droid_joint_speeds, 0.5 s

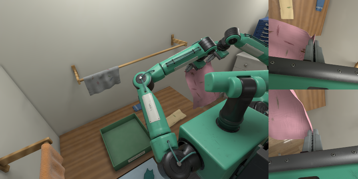R joints 140 74 -93 120 103 -101 -43, 446 -377 1272, 51 1 -86, 86 1 51, 2. L joints 114 -11 -65 88 82 -115 5, 444 -182 1270, 50 -1 -87, 87 0 50, 2. Torso joints 598. Base. Camera -105 431 1730, 74 -30 -60, -46 -88 -13

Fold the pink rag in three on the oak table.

[0.01, 0.00, 0.00, 0.00, 0.11, -0.10, 0.02, 0.97, 0.04, 0.01, -0.03, 0.00, 0.19, 0.04, 0.07, 0.97, 0.000, 0.000, 0.000, 0.000]
